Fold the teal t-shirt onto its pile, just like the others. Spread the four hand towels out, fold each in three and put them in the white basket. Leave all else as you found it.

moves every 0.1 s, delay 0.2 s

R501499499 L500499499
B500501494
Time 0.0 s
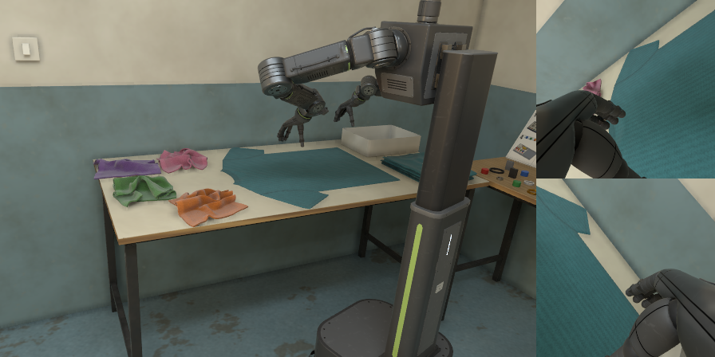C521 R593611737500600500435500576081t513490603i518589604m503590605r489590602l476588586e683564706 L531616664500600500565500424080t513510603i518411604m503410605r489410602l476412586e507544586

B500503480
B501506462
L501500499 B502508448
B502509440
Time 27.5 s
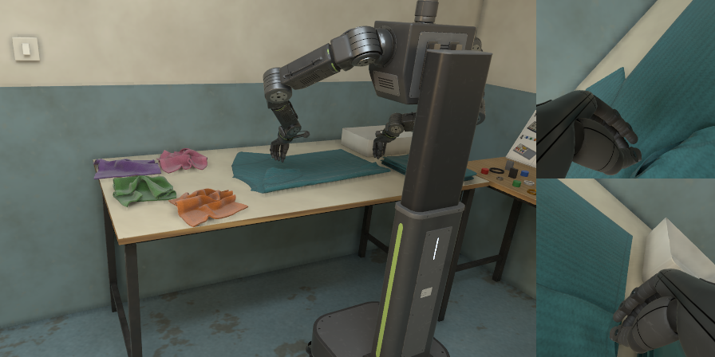C521 R632647728500600500473500596005t513531605i518548605m503548605r490548602l477550592e702577672 L523646698500600500535500406004t513469604i518452605m503453605r490451602l477450592e509557618

R477508489500490500500 L509508452500494500500
R476511488500494500500 L510512455e496506474
R478514488 L511514461
R483516490 L510516467
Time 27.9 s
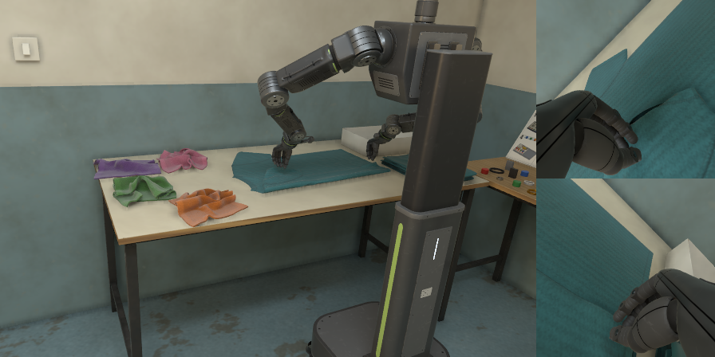C521 R624649725500600500458500591005t513531605i518548605m503548605r490548602l477550592e698579673 L526649682500600500543500410004t513469604i518452605m503453605r490451602l477450592e506559607

R489516491 L508516475
R495514493 L506514483
R499512494 L504511490
R501508496 L503508495
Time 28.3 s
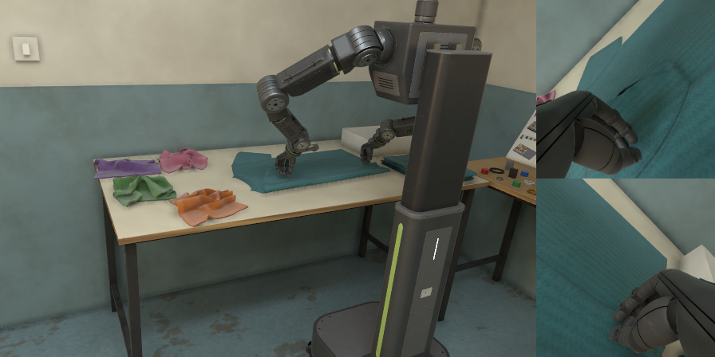C521 R619654722500600500457500590005t513531605i518548605m503548605r490548602l477550592e693582671 L529654671500600500544500410004t513469604i518452605m503453605r490451602l477450592e507561602

R502505497 L502505497
hold
hold
hold
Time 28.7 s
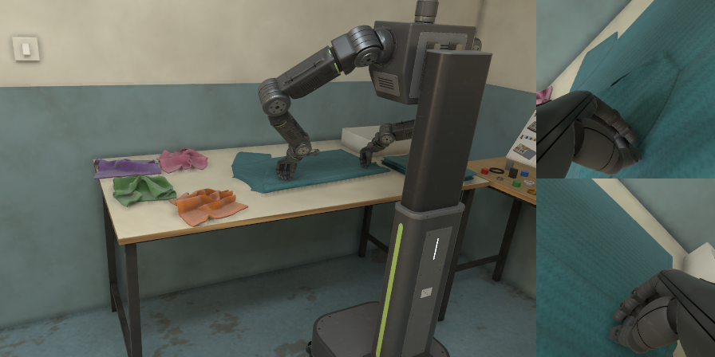C521 R619657720500600500457500590005t513531605i518548605m503548605r490548602l477550592e692583670 L530657670500600500544500410004t513469604i518452605m503453605r490451602l477450592e508563601

R502499496 L502499497
R504499493 L504499493
R506500489 L507499489
R508500486 L508499486
R509500484 L509500484
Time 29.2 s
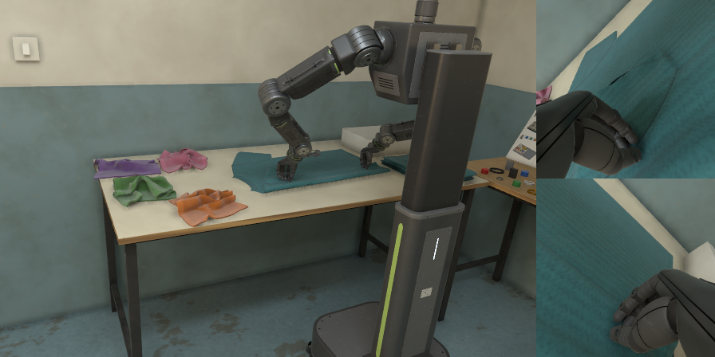C521 R619657719500600500457500590005t513531605i518548605m503548605r490548602l477550592e694583669 L530657668500600500544500410004t513469604i518452605m503453605r490451602l477450592e508563600

R509499484e511497494 L509500484
R508500486e510497495 L509500486
R507500489 L507499489
R505500493 L505500492
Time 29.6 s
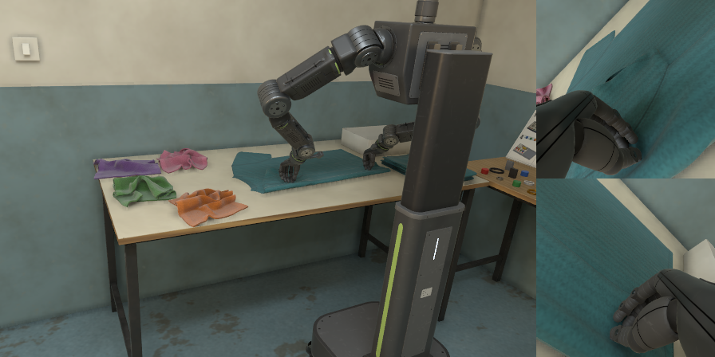C521 R622657714500600500457500590005t513531605i518548605m503548605r490548602l477550592e697583667 L533657664500600500544500410004t513469604i518452605m503453605r490451602l477450592e508563598

hold
R501499498
hold
hold
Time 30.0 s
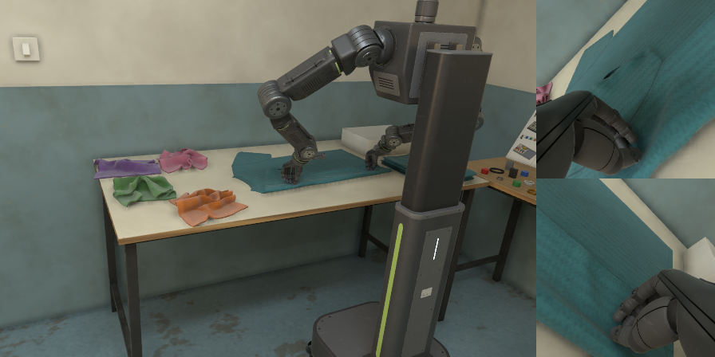C521 R624657712500600500457500590005t513531605i518548605m503548605r490548602l477550592e698582666 L534657661500600500544500410004t513469604i518452605m503453605r490451602l477450592e508563596

L500499500
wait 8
R501493499t500497500i500503500m500503500r500504500l500504500 L500493499t500504500i500496500m500496500r500497500l500496500
R501485500t500491500i500509500m500509500r500508500l501507500 L500485499t500509500i500491500m500490500r500493500l500491500e493490500
R501475501t500491500i500509500m500509500r500508500l500507500 L498475501t500509500i500491500r500492500l500491500
R500468502r500506500l500506500 L497468502r500493500
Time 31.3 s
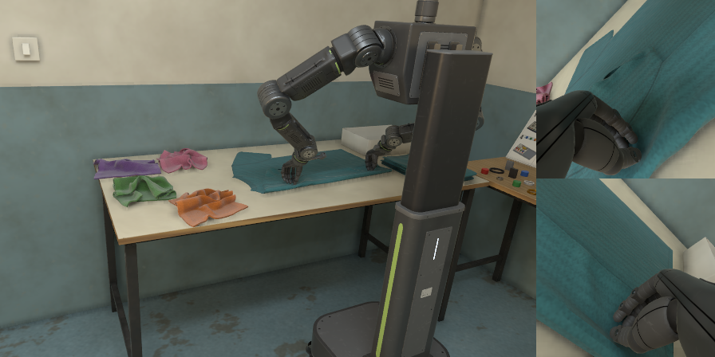C521 R624656712500600500457500590008t513529605i518549605m503549605r490550602l477552592e699582666 L534656662500600500544500410008t513471604i518450605m503450605r489450602l476448592e507562596

R500463503l500504500 L495463504
R501461505 L494461506
R501459508 L493460510
R501459512500499500500e509484517 L490459514500499500500
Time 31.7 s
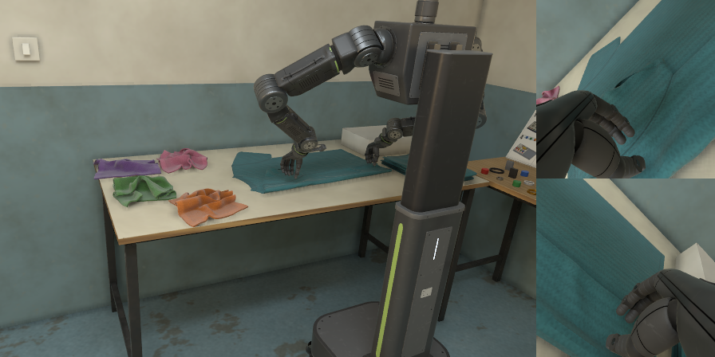C521 R624646713500600500457500590023t512522605i518557605m503557605r490558602l477559592e703579669 L533646663500600500544500410023t513479604i518443605m503443605r489442602l476441592e503556595

R501458516500498500500 L487458520
R501458521 L485457525500498500500e491477507
R501457525500498500500 L481457530500498500500e492477511
R501456529500497500500 L479456535500497500500e493478514
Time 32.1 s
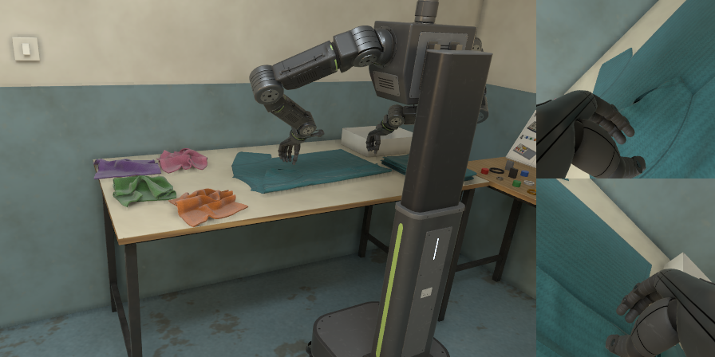C521 R624632718500600500456500590023t512521605i518557605m503557605r490558602l477560592e705573674 L529633668500600500544500410023t513479604i518443605m503443605r489442602l476441592e500549595

R502456532500497500500 L476456539500497500500e495480518
R502456534500496500500 L475456542500497500500
R502461532 L478461538500497500500
R501469526500497500500 L482468531
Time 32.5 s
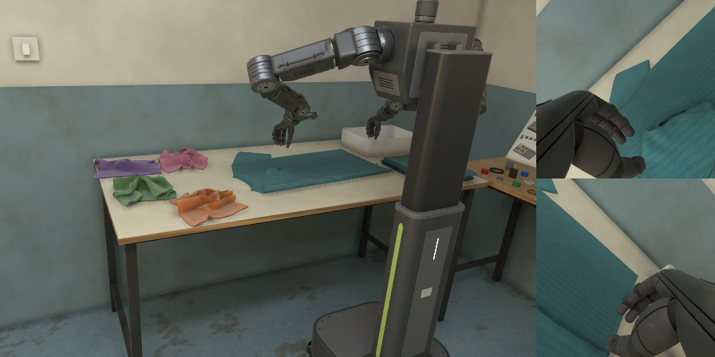C521 R624619727500600500453500588023t512521605i518557605m503557605r490558602l477560592e706567681 L522619679500600500547500412023t513479604i518443605m503443605r489442602l476441592e498542600

R501480516 L489480519
L494489510
hold
hold
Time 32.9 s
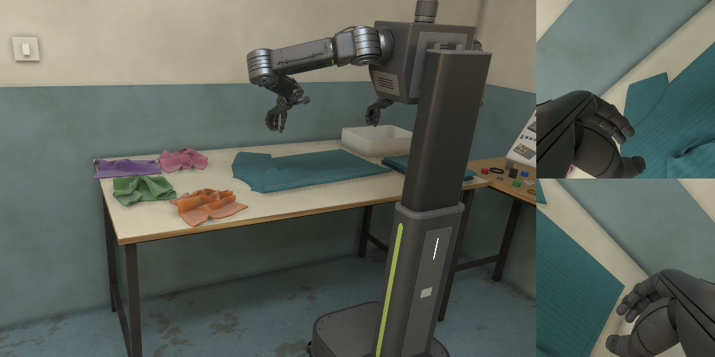C521 R624609735501600500450501587023t512521605i518557605m503557605r490558602l477560592e705564685 L516609689500600500549499413023t513479604i518443605m503443605r489442602l476441592e497539603

hold
hold
B503500500
B511501500
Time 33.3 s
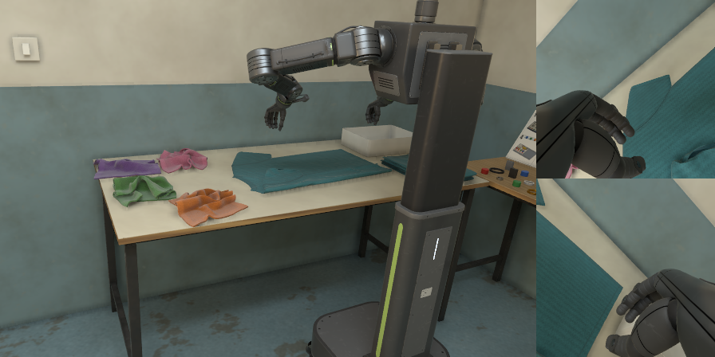C521 R624609736500600500450500587023t512521605i518557605m503557605r490558602l477560592e705563685 L516609689500600500549500413023t513479604i518443605m503443605r489442602l476441592e497539604

B523502500
B535504500
L498502503 B544505500
B549505500
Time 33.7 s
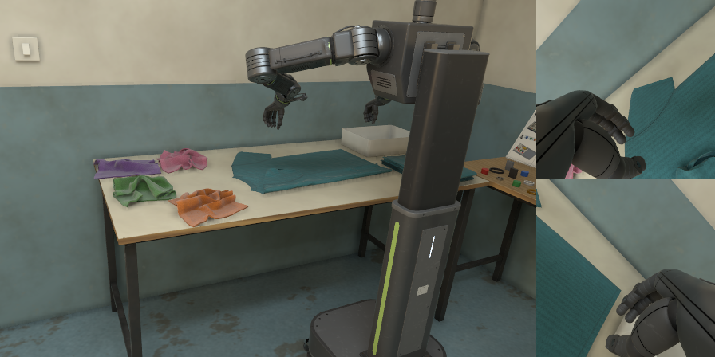C521 R620608742500600500450500587023t512521605i518557605m503557605r490558602l477560592e701564693 L512608696500600500549500413023t513479604i518443605m503443605r489442602l476441592e493539611

R499500501 B550504500
B547504500
B540504500
B531503500
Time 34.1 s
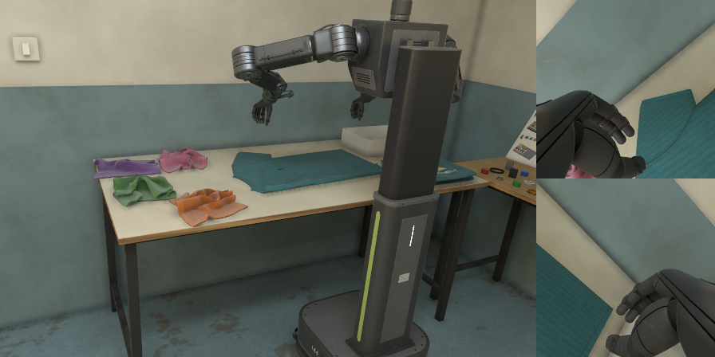C521 R608609762501600500450501587023t512521605i518557605m503557605r490558602l477560592e690563711 L500609715500600500549499413023t513479604i518443605m503443605r489442602l476441592e482539629

B520502500
hold
hold
hold
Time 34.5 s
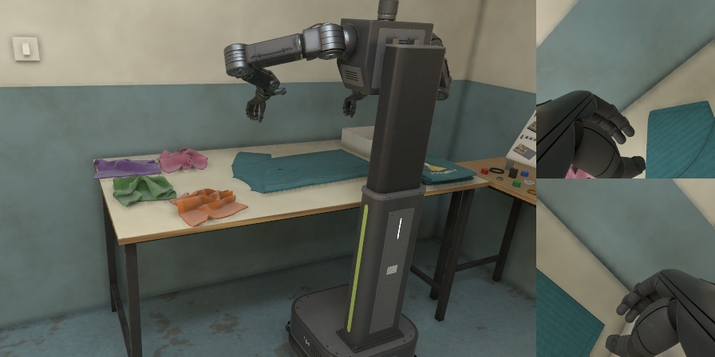C521 R603609769501600500450501587023t512521605i518557605m503557605r490558602l477560592e686563718 L495609723500600500549499413023t513479604i518443605m503443605r489442602l476441592e477539636

hold
hold
hold
hold
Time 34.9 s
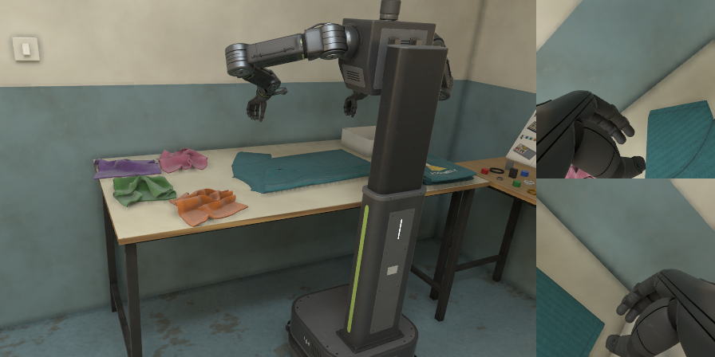C521 R604609768500600500450500587023t512521605i518557605m503557605r490558602l477560592e685563718 L496609722500600500549500413023t513479604i518443605m503443605r489442602l476441592e477539636

hold
hold
hold
hold
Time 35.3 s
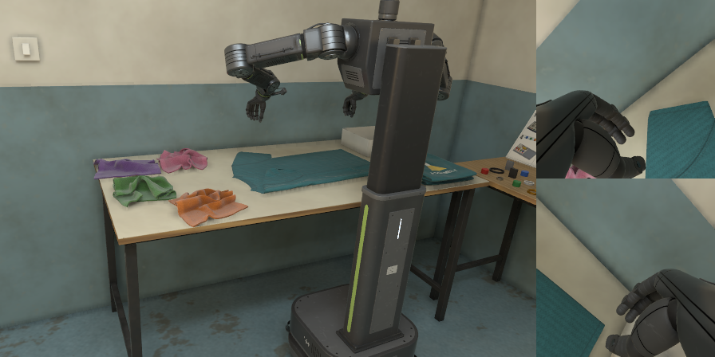C521 R604609769500600500450500587023t512521605i518557605m503557605r490558602l477560592e685563718 L496609722500600500549500413023t513479604i518443605m503443605r489442602l476441592e477539636

hold
hold
R501504499e499505500 L500504499e500505501
R501511498e499512500 L501511498e500512501
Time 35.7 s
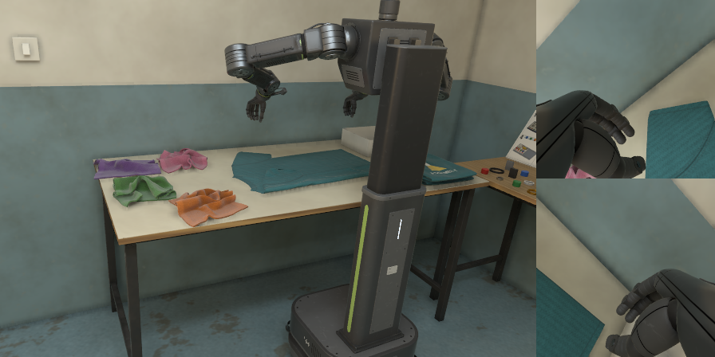C521 R604609769500600500450500587023t512521605i518557605m503557605r490558602l477560592e685563718 L496609722500600500549500413023t513479604i518443605m503443605r489442602l476441592e477539636

R501520499e499521500 L501520498e500521501
R500528499e498527500 L501528499e501528502
R500532500e498530500 L500532500e501530502
R500532499e499530500 L500532500e501531502
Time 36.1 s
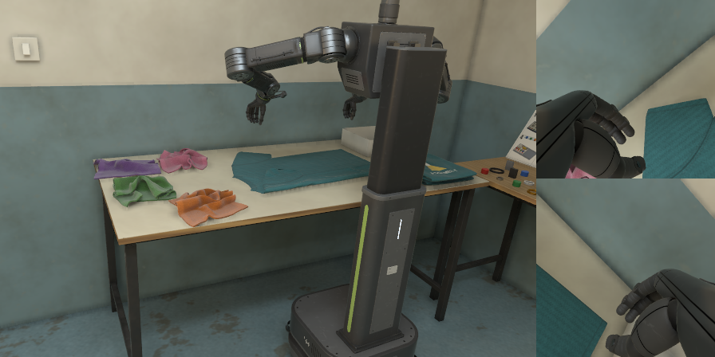C521 R604614769500600500450500587023t512521605i518557605m503557605r490558602l477560592e685569718 L496614722500600500549500413023t513479604i518443605m503443605r489442602l476441592e477545636

R501531499e499530500 L500531499e501530501
R501528499e499529500 L501528498e500529501
R501527499e499528500 L501527499e500528501
R500525499e499527501 L500525499e500527501
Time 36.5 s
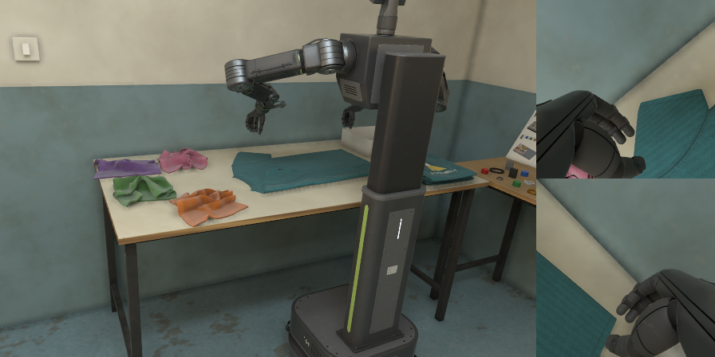C521 R604625769500600500450500587023t512521605i518557605m503557605r490558602l477560592e685578718 L496625722500600500549500413023t513479604i518443605m503443605r489442602l476441592e478554637

R500526499e499528501 L500526499e500528501
R500524499e499528501 L500524499e500527500
R501519499e500524502 L500519499e499524500
hold
